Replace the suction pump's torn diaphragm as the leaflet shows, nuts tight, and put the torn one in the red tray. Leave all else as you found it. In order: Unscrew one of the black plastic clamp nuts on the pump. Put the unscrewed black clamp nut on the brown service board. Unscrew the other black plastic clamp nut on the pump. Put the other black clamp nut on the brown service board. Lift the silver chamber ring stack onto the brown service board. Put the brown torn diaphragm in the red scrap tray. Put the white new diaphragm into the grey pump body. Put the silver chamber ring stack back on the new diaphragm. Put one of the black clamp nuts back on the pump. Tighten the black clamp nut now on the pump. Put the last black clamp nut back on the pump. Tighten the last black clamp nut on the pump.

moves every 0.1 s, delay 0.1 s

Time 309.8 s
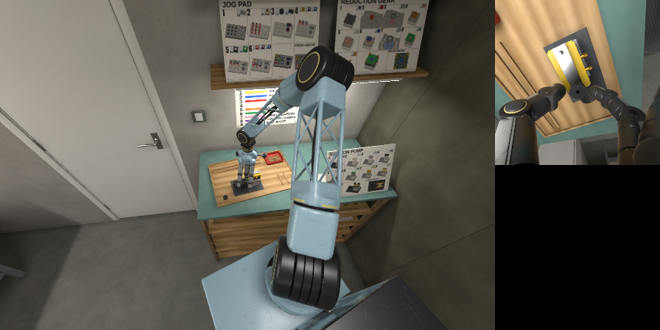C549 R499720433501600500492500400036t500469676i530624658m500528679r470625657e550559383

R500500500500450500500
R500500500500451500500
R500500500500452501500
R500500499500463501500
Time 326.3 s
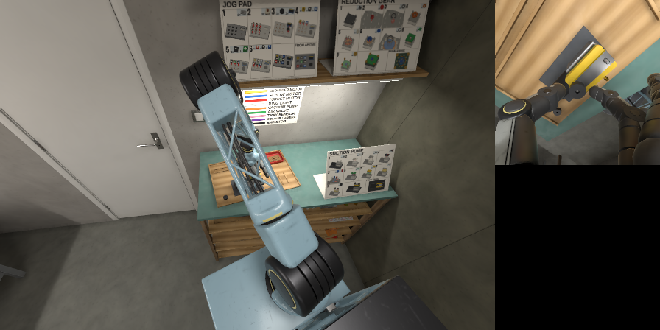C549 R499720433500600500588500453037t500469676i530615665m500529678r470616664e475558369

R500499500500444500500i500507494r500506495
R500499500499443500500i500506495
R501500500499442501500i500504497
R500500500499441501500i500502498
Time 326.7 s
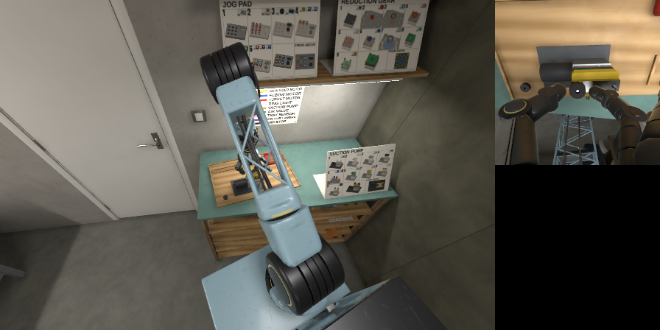C549 R499720433501600500595499530036t500470676i530623658m500529678r470624657e487553371

R500500500500441500500
R500499500500441500500
R500500499500441501500
R501500500499441501500
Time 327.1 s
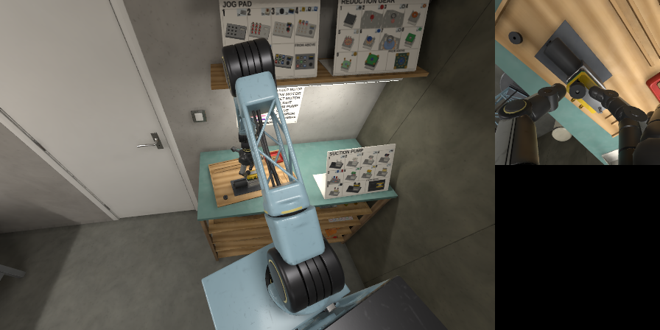C549 R499720433501600500541499591036t500470676i530624657m500529678r470624657e499551374

R501500500499441500500
R500500500500441500500
R499500499500441501500
R501500500500441501500
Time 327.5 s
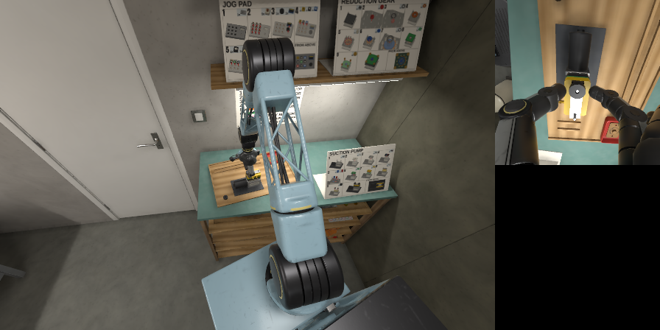C549 R499720433501600500460500592036t500470676i530624657m500529678r470624657e511550377

R501500500499442500500
R500500500499442500500
R499500500500441500500
R501500500500441501500
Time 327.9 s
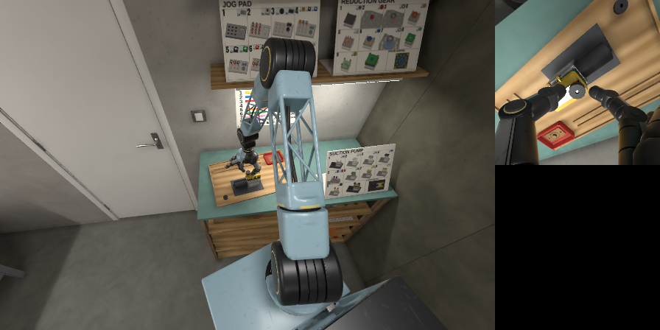C549 R499720433500600500405500532036t500470676i530624657m500529678r470624657e523551379

R501500500500441501500
R500499500500442500500
R500500500500443500500
R500500500500445500500
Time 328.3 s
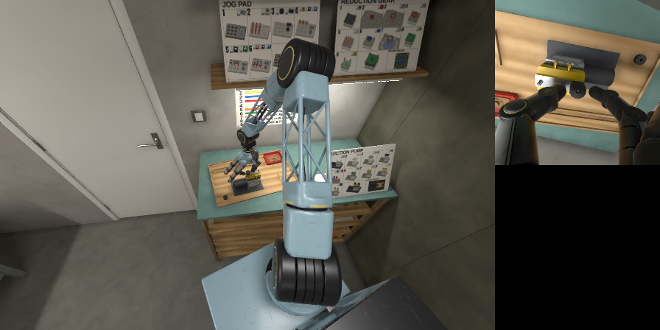C549 R499720433500600501413501451036t500470676i530624657m500529678r470624657e535553381

R501500501500447500500
R500500500500462500500
R499500500499482500500
R499500500
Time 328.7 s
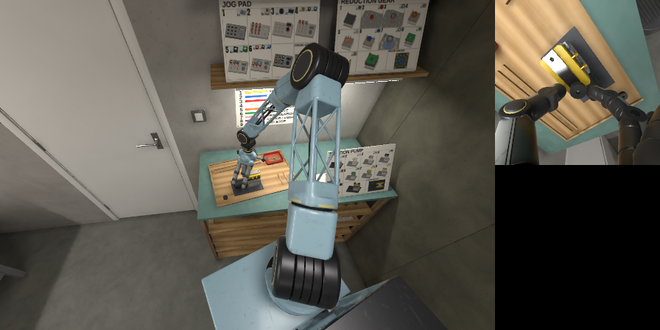C549 R499720433500600501458501409036t500470676i530624657m500529678r470624657e545557383

R500500500
hold
Rt500502500m500498500
R500500500501501501500t500504500m500496500
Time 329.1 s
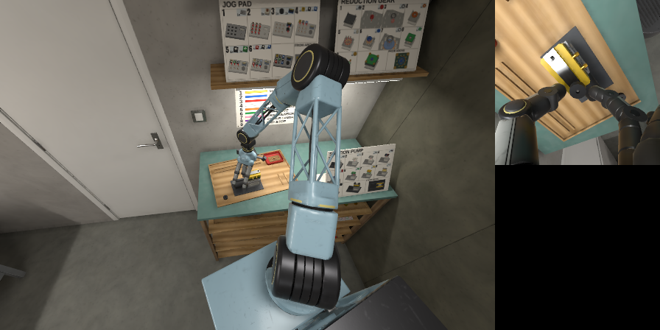C549 R499720433500600500459500409036t500470676i530624657m500529678r470624657e546558383

Rt500504500
R501500499500502500500t500504500m500496500
Rt500504500m500496500
R500500500500502500500t500504500m500496500
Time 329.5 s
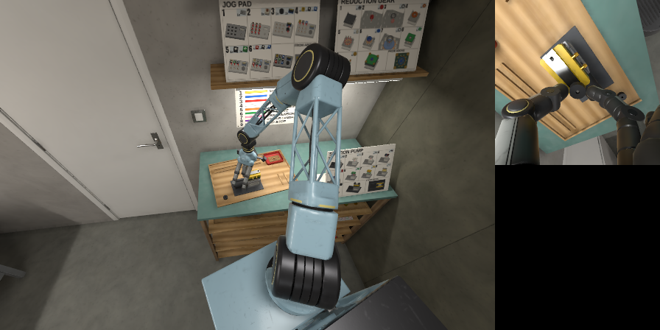C549 R499720433500600500457500410027t500474676i530624657m500524678r470624657e546558383

R500500500500503500500t500499500m500500501
R500500500500506500500t500502499i500499501m500495498r500499501
R499500500500513500500t500506498i500496504m500489496r500494505
R499500500500529500500t500510497i500493506m500484494r500493506
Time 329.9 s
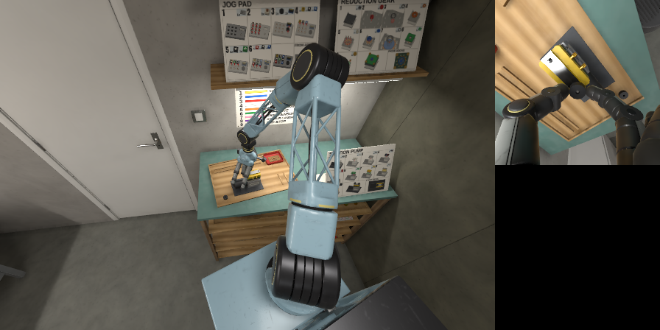C549 R499720433500600500453500412026t500474676i530624657m500524678r470624657e546557383

R500499500500545500500i500492506r500492506
R500499500500554500500t500510497i500492506r500492506
R500499500500556500500i500492506m500485495r500492506
R500499500500557500500i500492505r500492505
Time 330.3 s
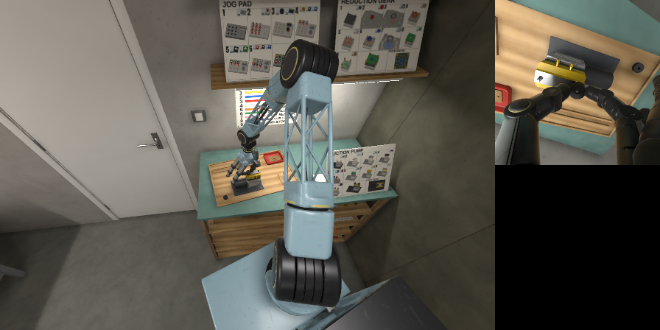C549 R499720432500600500409500458021t500477675i530615664m500521677r470614665e538554381

R500500500500558500500i500492505r500492505
R500500500500558499500i500492505r500492505
R500499500500558499500i500492505r500492505
R500499500500558500500i500492505r500492505
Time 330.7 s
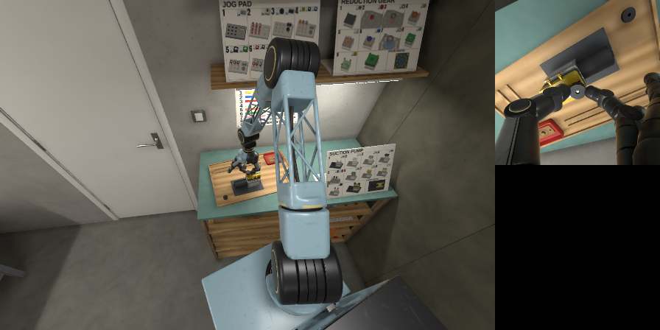C549 R499720433500600500404500527021t500477675i530607670m500521677r470606671e525551380

R500500500500559500500i500491504r500493504
R500500500500559500500
R500500500500559499500
R501500500500558499500
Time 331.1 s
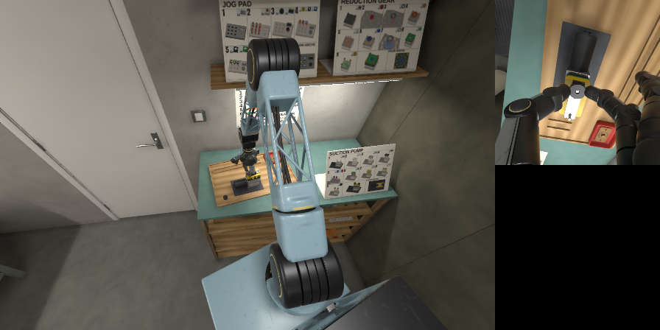C549 R499720433500600500465500594021t500477675i530595676m500521677r470597676e513550377

R501500500500558500500
R501500500500558500500
R501500500500559500500
R500500500500559499500
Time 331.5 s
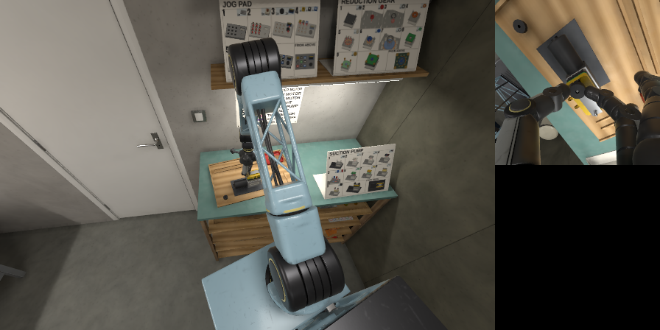C549 R499720433499600500545500590021t500477675i530595676m500521677r470597676e502551375

R500500499500559499500
R500500499500558499500
R500500499500558500500
R500500500500557500500
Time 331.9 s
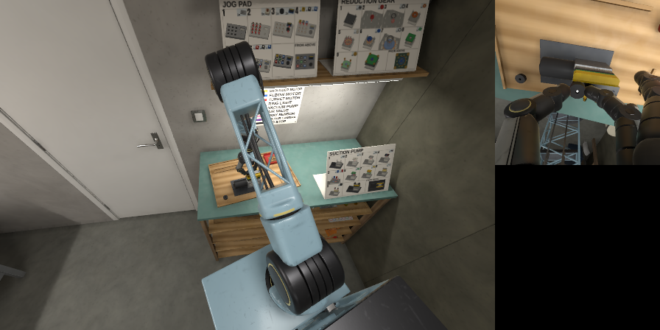C549 R499720433500600500596500528021t500477675i530595676m500521677r470597676e489553372

R500500499500557499500
R500500500500555499500
R500500499500554499500
R500500500500553500500
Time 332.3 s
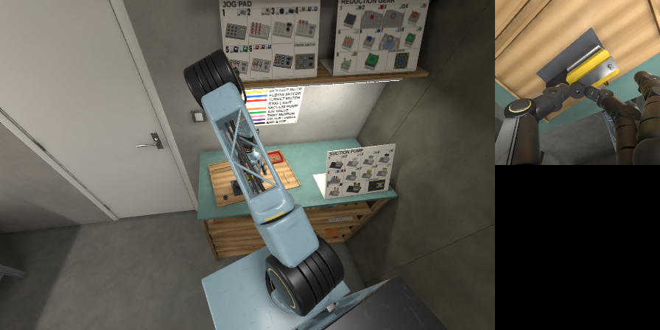C549 R499720433500600500587500451021t500477675i530595676m500521677r470597676e477557369

R500500500500552499500
R500500500500551499500
R500500500500550499500
R501500500501547500500
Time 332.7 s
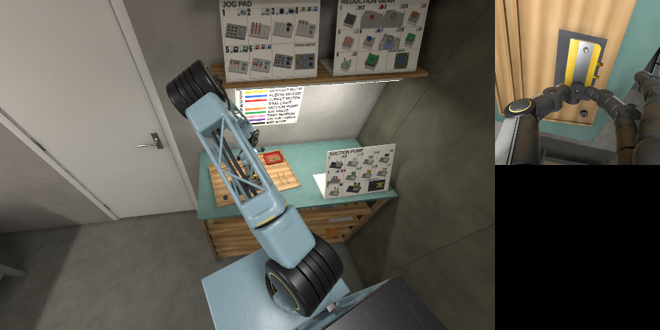C549 R499720432500600500541500409021t500477675i530595676m500521677r470597676e467562366

R501500500501532500500
R500500500500514500500
R500500500
hold
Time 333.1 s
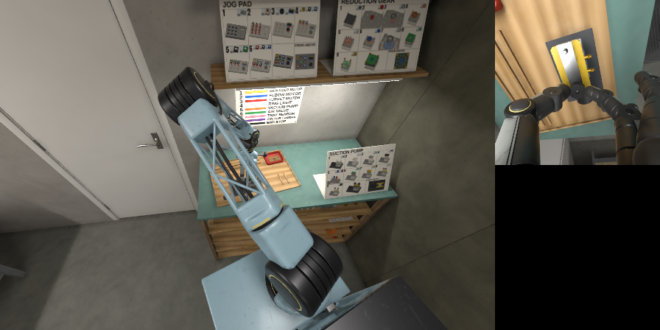C549 R499720433500600500496500400021t500477675i530595676m500521677r470597676e461566365

hold
Rt500505498m500492497
R500500500500499500500t500501500m500499500
R500500500500498500500t500499500m500501500
R500500500500494500500
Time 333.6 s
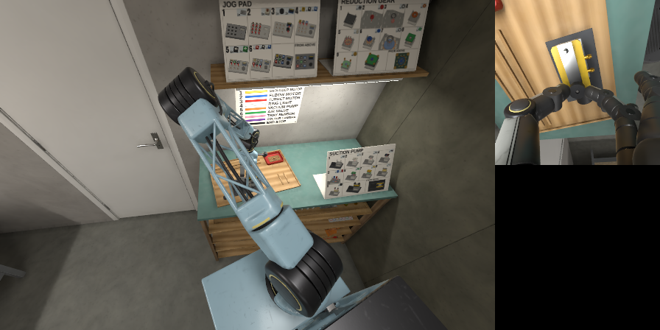C549 R499720432500600500497500400022t500476675i530595676m500521677r470597676e461566365

R501501500500479500500t500499500m500501500
R501501500500463500500t500499500
R501501500500453500500t500495500i500502499m500504500r500502499
R499502500500450500500t500495500m500504500
